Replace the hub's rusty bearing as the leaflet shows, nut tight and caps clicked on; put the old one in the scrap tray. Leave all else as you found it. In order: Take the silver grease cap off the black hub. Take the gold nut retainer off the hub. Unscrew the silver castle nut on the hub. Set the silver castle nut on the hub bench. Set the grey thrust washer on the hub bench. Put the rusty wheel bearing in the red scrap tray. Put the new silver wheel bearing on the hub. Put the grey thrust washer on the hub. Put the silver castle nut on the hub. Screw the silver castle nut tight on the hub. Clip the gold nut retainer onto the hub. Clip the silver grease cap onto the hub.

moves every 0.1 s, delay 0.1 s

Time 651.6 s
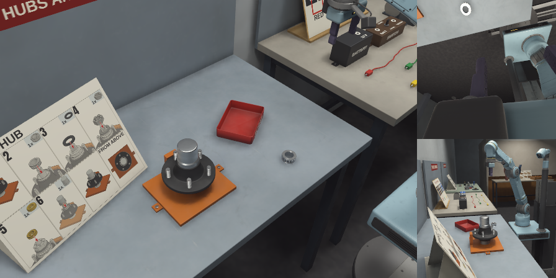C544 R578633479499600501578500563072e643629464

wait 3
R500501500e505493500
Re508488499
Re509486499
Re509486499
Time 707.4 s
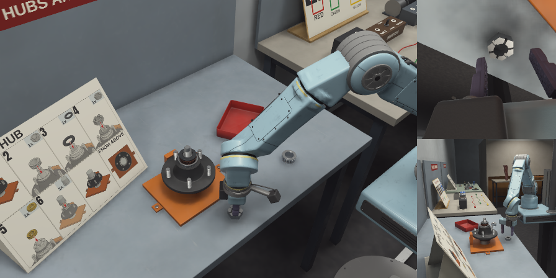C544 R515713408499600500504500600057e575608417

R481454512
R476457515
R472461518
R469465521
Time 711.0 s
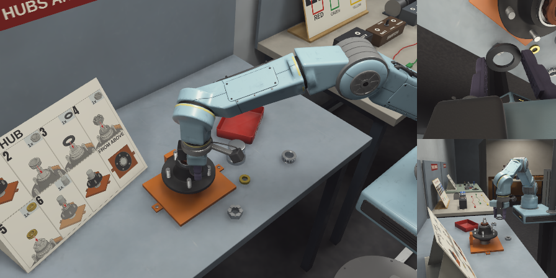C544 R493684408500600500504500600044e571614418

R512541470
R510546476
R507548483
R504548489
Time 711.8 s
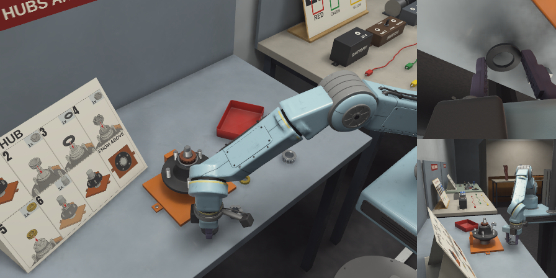C544 R498721394500600499504501600044e566626409

R499508500
R500503500
hold
hold
R500501500500500499513
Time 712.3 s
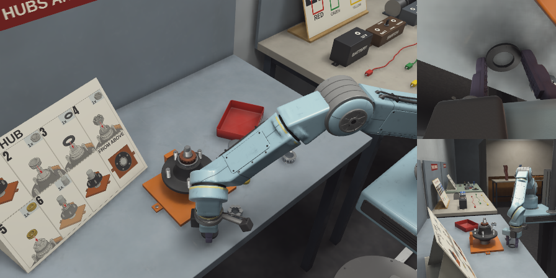C544 R498724394499600499504501600044e565629409

hold
hold
hold
R500497499
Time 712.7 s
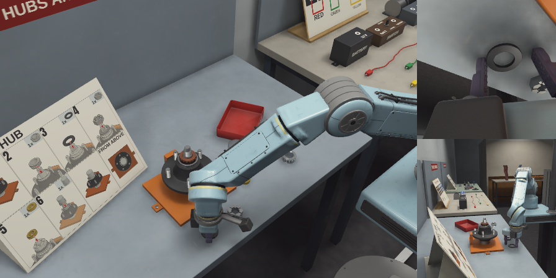C544 R498724394500600500504500600057e565630409

R500492497
R500482497
R499471500
R498461504500500500497
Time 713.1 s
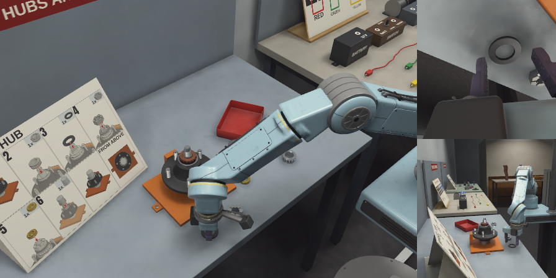C544 R498719393500600499504501600057e566627408

R497455508
R495453512
R493454517
R491456522
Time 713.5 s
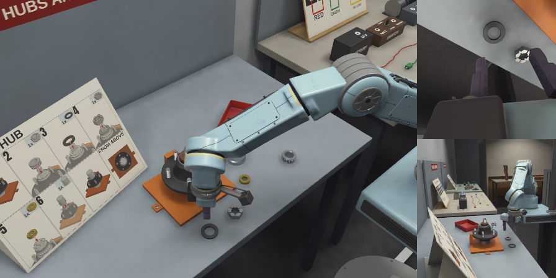C544 R496699397500600499505501600054e570618411

R490460526
R488465530500500500500
R486469535
R484475539
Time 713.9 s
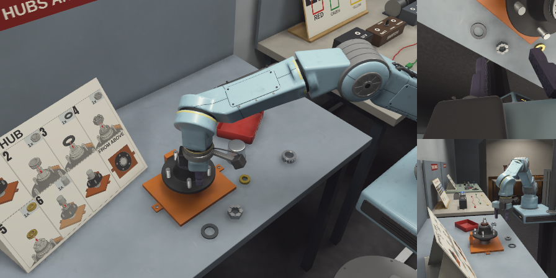C544 R492682409500600500505500600054e571614417

R483484542
R485497539
R488511532
R492524521
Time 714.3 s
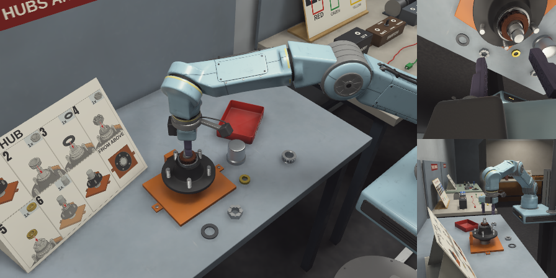C544 R486677426500600500505500600054e567619426

R496534509
R499532501
R501525499
R500514499
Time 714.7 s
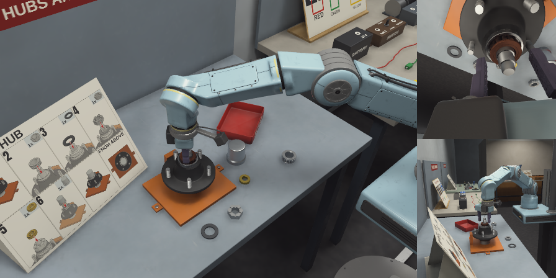C544 R484690430500600500504500600054e564626429

R500506500
hold
hold
hold
R500499502
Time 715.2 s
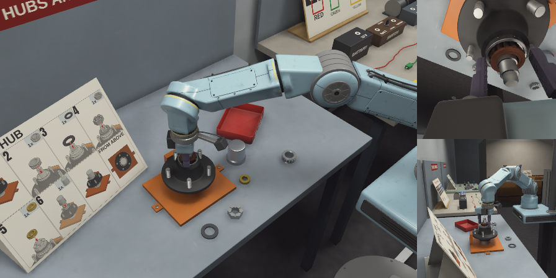C544 R484693430500600500504500600054e564627429

R500499504500500500460
R500500504500500500460
R500500501500500500460
R500500500500500500460
